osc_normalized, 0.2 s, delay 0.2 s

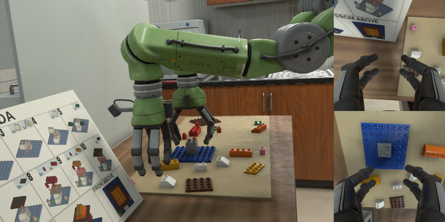R 519 72 79, 0 -1 -100, -99 -16 1, 68, tips 19 -41 147, 18 43 147, -18 41 147, -18 -41 146. L 528 336 99, 0 0 -100, 9 -100 0, 50, tips 18 33 146, 18 -33 146, -18 -33 146, -18 33 146. Base. Camera 234 1015 366, 35 -92 -20, -94 -34 -8

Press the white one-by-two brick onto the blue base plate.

[-0.102, 0.185, -0.051, 0.004, -0.004, 0.082, -0.08, 0.000, 0.000, 0.000, 0.000, 0.000, 0.000, 0.000, 0.000, 0.000, 0.000, 0.000, 0.000, 0.000, 0.000, 0.000, 0.000, 0.000, 0.000, 0.21, 0.000, 0.000, 0.000, 0.000, 0.000, 0.000, 0.000, 0.000, 0.000, 0.000, 0.000, 0.000, 0.000, 0.000, 0.000]
